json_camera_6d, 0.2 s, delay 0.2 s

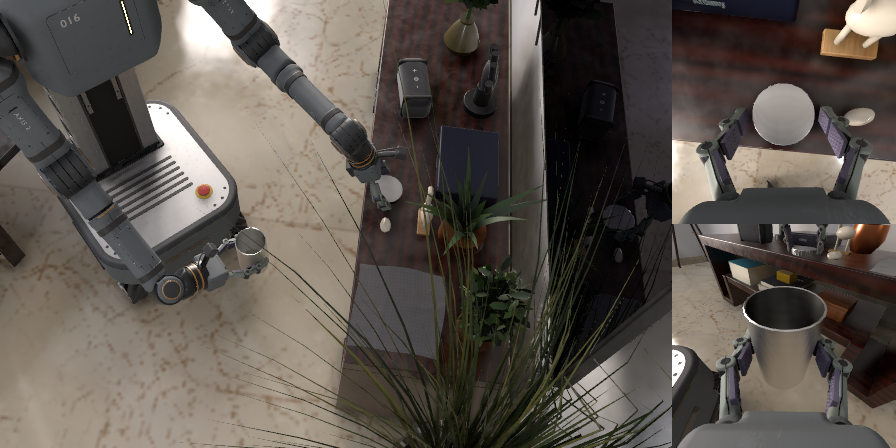R -195 64 1580, 77 -35 53, 59 72 -37, 68. L 120 -85 1624, 41 45 79, 0 87 -49, 91. Camera 1810, 4 -48 -88
{"right": {"position": [-0.195, 0.064, 1.580], "rotation": [0.255, -0.598, -0.760, 0.585, 0.721, -0.371], "gripper": 0.068}, "left": {"position": [0.120, -0.085, 1.624], "rotation": [0.913, -0.197, -0.357, -0.005, 0.871, -0.491], "gripper": 0.091}}

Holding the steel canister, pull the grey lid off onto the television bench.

{"right": {"position": [-0.195, 0.064, 1.580], "rotation": [0.254, -0.597, -0.761, 0.585, 0.721, -0.371], "gripper": 0.055}, "left": {"position": [0.120, -0.100, 1.590], "rotation": [0.887, -0.080, -0.456, -0.176, 0.852, -0.493], "gripper": 0.051}}
